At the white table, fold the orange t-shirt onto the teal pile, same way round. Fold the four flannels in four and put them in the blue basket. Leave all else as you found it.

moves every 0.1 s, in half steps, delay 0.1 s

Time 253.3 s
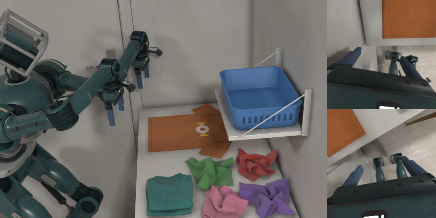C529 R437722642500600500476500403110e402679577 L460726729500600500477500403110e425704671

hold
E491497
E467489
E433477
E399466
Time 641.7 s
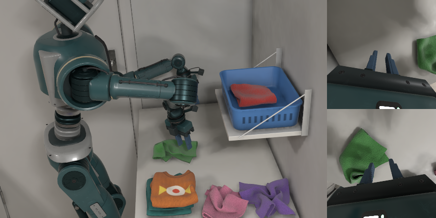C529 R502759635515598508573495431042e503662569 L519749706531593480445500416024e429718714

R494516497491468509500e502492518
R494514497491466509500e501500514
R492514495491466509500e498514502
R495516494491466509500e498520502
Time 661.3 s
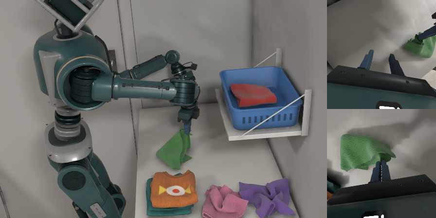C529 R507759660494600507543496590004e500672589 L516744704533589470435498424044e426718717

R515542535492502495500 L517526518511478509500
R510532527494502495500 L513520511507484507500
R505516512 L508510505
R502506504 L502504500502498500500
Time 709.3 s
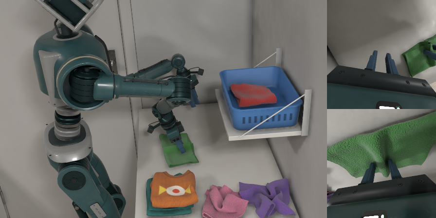C529 R500772651535594504489500599035e499673594 L519749706531593479445500417024e430719710

R498506498500500502497
hold
R500508500500500502497
hold
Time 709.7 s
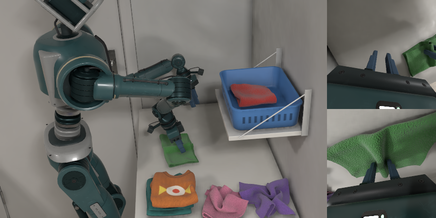C529 R500772651534594504489500599030e499673593 L519749706531593479445500417024e430719710

R498506498500500500497
hold
R500508498500500500497
hold
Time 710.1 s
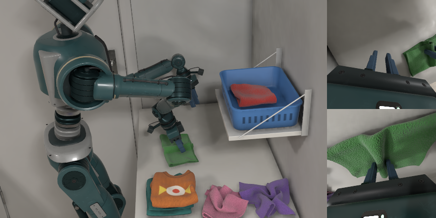C529 R500772651535594504489499599025e499673593 L519749706531593479445500417024e430719710

R498506500498500502497
hold
R498508500500500502497
hold
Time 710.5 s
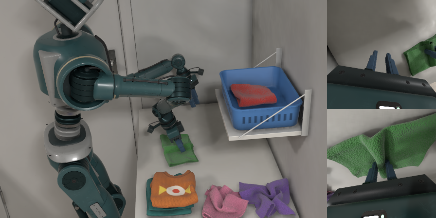C529 R500772651534594504489500599021e499673594 L519749706531593479445500417024e430719710

R500506498500500500497
hold
R498508498500500500497
hold
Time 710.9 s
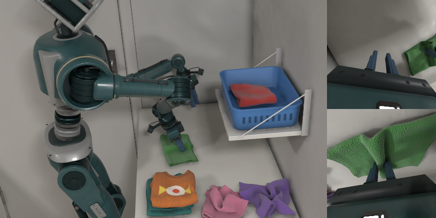C529 R500772651535594504489500599018e499673594 L519749706531593479445500417024e430719710

R498506498500500502497
hold
R500508498
hold
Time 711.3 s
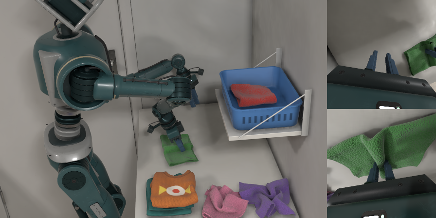C529 R500772651534594504489500599017e499673593 L519749706531593479445500417024e430719710

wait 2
R498508498500500500492
R498508498500500500492
R498508498500500500494
R498508498500500502494
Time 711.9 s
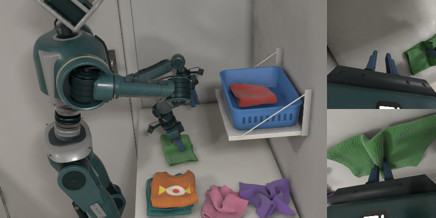C529 R500772651535594504489500599012e499673593 L519749706531593479445500417024e430719710

R498508500500500502494
R500508500500500502494
R498508500500500500494
hold
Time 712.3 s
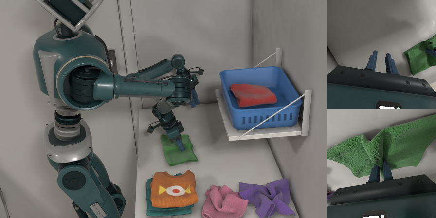C529 R500772651534594504489500599011e499673593 L519749706531593479445500417024e430719710

hold
R498494498500500504500
R498478498499500506500
R500458500499498506500
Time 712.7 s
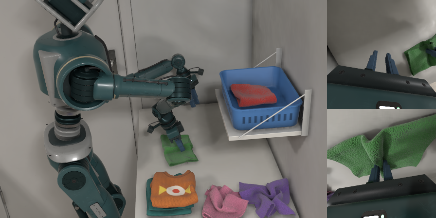C529 R499770651533594504489500599011e500671593 L519749706531593479445500417024e430719710

R502440502499498506500
R500434500499500508500
R500434500497500510500
R500434500497500510500
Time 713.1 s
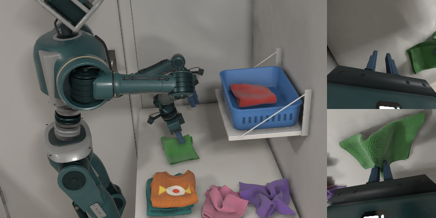C529 R499759651529596504489500599011e502663589 L519749706531593479445500417024e430719710

R500434500499500508500
R498434500499500508500
R500436500499500508500e503454486 Le500500502
R500448500499500506500
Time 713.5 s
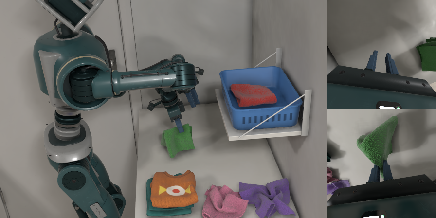C529 R499743651522597503489500599011e503653586 L519749706531593479445500417024e430719710

R500464500499500506500
R500480500
hold
hold
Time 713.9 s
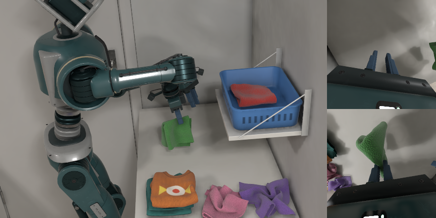C529 R499738651520598502489500599011e503650584 L519749706531593479445500417024e430719710

hold
hold
hold
hold
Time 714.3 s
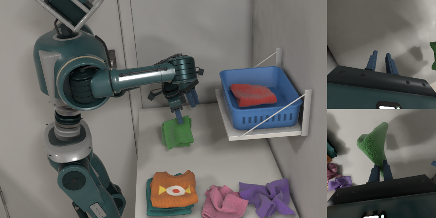C529 R500738651520598502489500599011e503650584 L519749706531593479445500417024e430719710

hold
R503484488498498496500
R508464475495498492500
R516440457493498487500 L500500500
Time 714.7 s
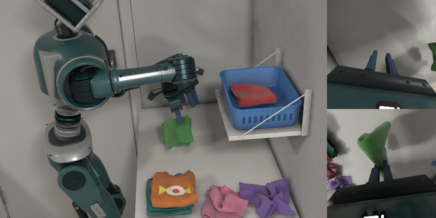C529 R500736649522598502488501599011e503648583 L519749706531593479445500417024e430719710

R519426447491500485500
R521418442489500483500
R521416442487498483500
R521414444488498481500e482432458
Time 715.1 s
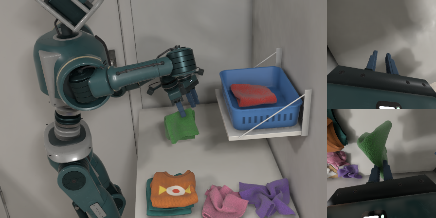C529 R504721639532595496488508599011e501635573 L519749706531593479445500417024e430719710

R519416445490498481500e477436460
R519414443490498481500e474440456
R519416443489498483500e470444453
R521414446487500483500e470450455
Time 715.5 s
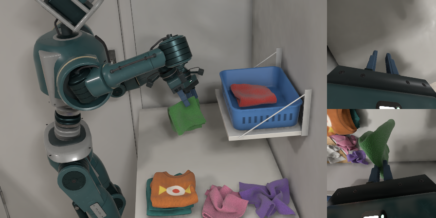C529 R508701626546588490488517598011e496623563 L519749706531593479445500417024e430719710

R521412446487500483500e466454453
R519412447487500485500
R516414449487500487500
R514412451487502491500
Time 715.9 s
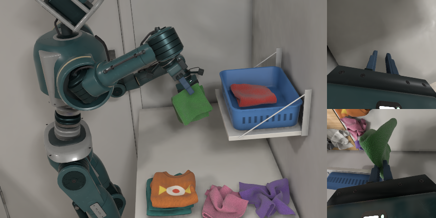C529 R512685616555582484490525596011e489614553 L519749706531593479445500417024e430719710

R514408455488502495500
R512406457488502499500
R510406459488504499500e462470473
R509408461488504499500e464470479
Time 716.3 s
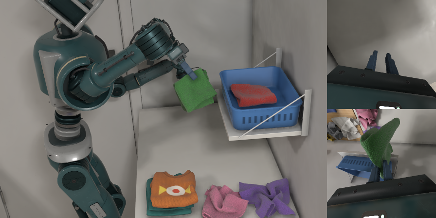C529 R515666607557579477492533594011e481609544 L519749706531593479445500417024e430719710

R509408461488504497500e466476481
R512408459486502497500e469480483
R514408455486502499500e471482485
R516414449484504499500e473484484
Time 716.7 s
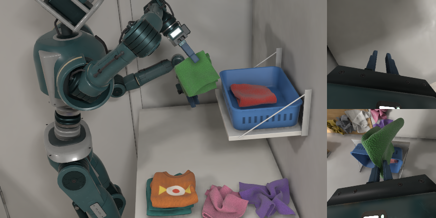C529 R517644597557576469494542591010e474604540 L519749706531593479445500417024e430719710

R523422440484504497500
R536444431484504499500
R551466426486504501500
R566482429490504503500
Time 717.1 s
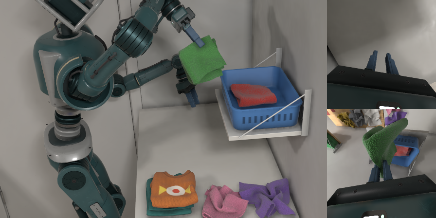C529 R524632583556572460497551586010e471605535 L519749706531593479445500417024e430719710

R576488436492504503500e503516486
R581492441e506512495
R583492445494502501500e510510501
R585494449494502501500e517508510
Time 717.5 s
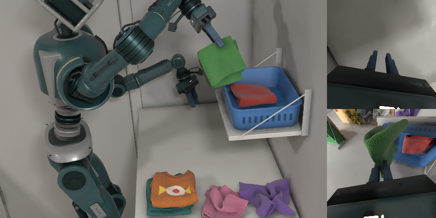C529 R541630570553572455497554584010e473608533 L519749706531593479445500417024e430719710

R588494453494502501500e521506518
R592496456494502501500
R590498462494502501500
R576512475493506509500
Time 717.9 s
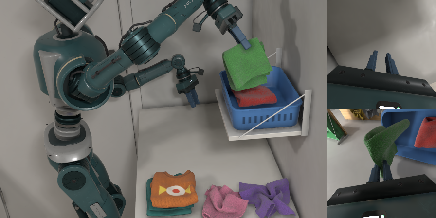C529 R557629562551572452497557582010e478610539 L519749706531593479445500417024e430719710

R564532485494512518500
R542562498496514520500
R526584504498516520500
R512580503498514518500
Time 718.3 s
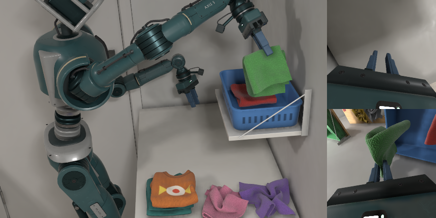C529 R568638559537576446497559581010e487614549 L519749706531593479445500417024e430719710

R506560503499510514500e520518524
R502530502
R500510502
hold
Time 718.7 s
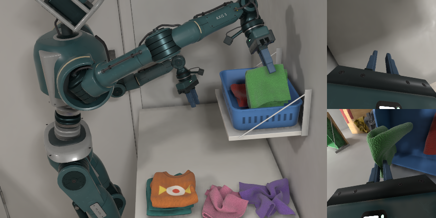C529 R569648559528578444497559581010e490616553 L519749706531593479445500417024e430719710

hold
hold
hold
hold
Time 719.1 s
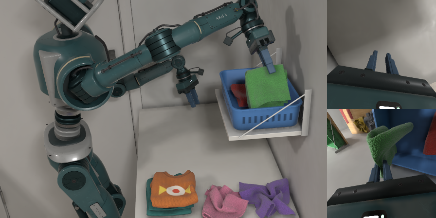C529 R569648559528578444497559581010e490616552 L519749706531593479445500417024e430719710

hold
hold
hold
hold
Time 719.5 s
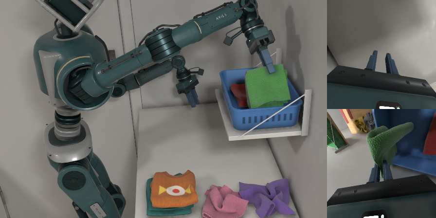C529 R569648559528578444497559581010e490616552 L519749706531593479445500417024e430719710

hold
hold
hold
hold
